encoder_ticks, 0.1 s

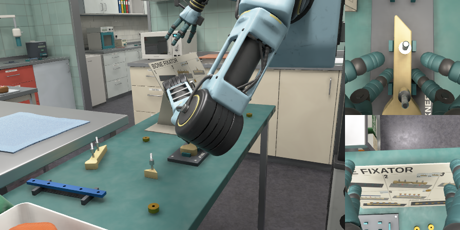R joints 105 65 -91 119 -107 78 -33, 529 -247 1190, 57 -1 -82, -2 -100 0, 112, tips 19 -66 131, 19 66 131, -19 66 131, -19 -66 131. L joints 15 39 -50 118 -124 68 -127, 334 31 890, 0 -54 -84, -100 -1 1, 36, tips 19 26 110, 19 -26 110, -19 -18 133, -19 18 133. Torso joints 801. Base. Camera -36 846 1239, 47 -84 -29, -88 -48 -5
3241,2789,1013,3406,826,2940,1677,112,19,-66,131,19,66,131,-19,66,131,-19,-66,131,2220,2494,1475,3388,632,2820,603,36,19,26,110,19,-26,110,-19,-18,133,-19,18,133,801,0,0,2048

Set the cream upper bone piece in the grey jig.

3241,2789,1014,3406,826,2940,1676,112,19,-66,131,19,66,131,-19,66,131,-19,-66,131,2219,2494,1474,3386,632,2819,602,36,19,25,110,19,-27,111,-19,-31,133,-19,31,133,800,0,0,2048
